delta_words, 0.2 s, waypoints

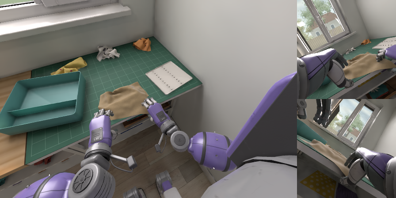R -11 503 273, -41 68 60, -35 -73 59, 40, tips 15 19 124, 21 74 125, 4 74 125, -12 75 121. L -139 418 165, -1 87 49, 34 47 -82, 50, tips 15 -14 124, 21 -79 125, 4 -79 125, -13 -80 121. Base. Head -23 56. Camera 499, 0 83 55, 100 0 0

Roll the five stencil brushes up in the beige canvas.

R right 0 tipaway 0 open 1t500500500i500500500m500500500r500500500 L right 0 close 1t500500500i500500500m500500500r500501500 B500500500
